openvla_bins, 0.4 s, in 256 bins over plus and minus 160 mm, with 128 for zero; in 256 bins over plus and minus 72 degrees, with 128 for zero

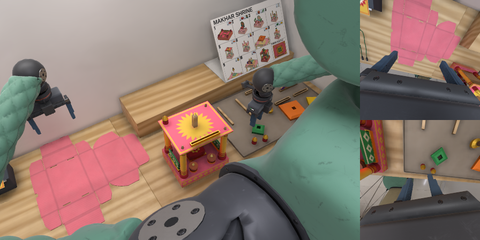R 307 0 1178, 4 67 74, 65 -58 49, 39. L -425 8 994, 4 67 74, 83 -43 35, 110. Base. Camera 1043, -4 -67 -74

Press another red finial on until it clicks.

142 165 172 128 128 128 90 128 128 128 128 128 128 255 128 128 128
